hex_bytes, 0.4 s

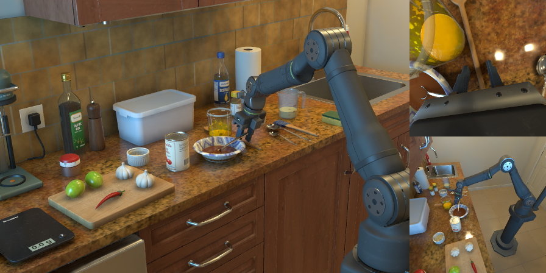R 117 709 1808, -22 94 26, 77 0 64, 40. Camera 725, -1 36 93, 100 3 0

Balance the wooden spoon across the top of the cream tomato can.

800800800800800800FFF
